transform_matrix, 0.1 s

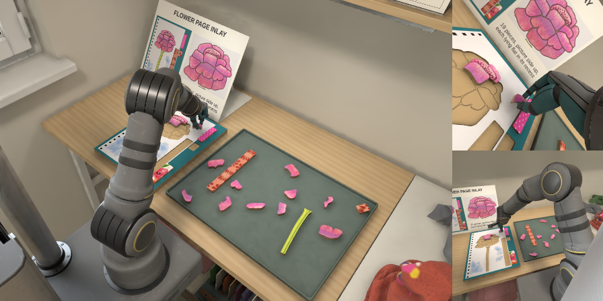R 508 221 51, 2 0 -100, 99 16 2, 3, tips 13 28 104, 13 51 105, 6 37 59. Base. Camera -141 -419 845, 55 44 -71, 64 -77 1
matrix: -0.163 0.986 0.023 0.508 0.987 0.163 0.004 0.221 0.001 0.023 -1.000 0.051; gripper: 0.003; thumb: 0.013 0.028 0.104; index: 0.013 0.051 0.105; middle: 0.006 0.037 0.059
base: 0.000 0.000 0.000

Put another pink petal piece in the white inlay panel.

matrix: 0.002 1.000 0.030 0.495 1.000 -0.002 0.005 0.267 0.005 0.030 -1.000 0.048; gripper: 0.000; thumb: 0.013 0.031 0.104; index: 0.013 0.048 0.105; middle: 0.005 0.037 0.059
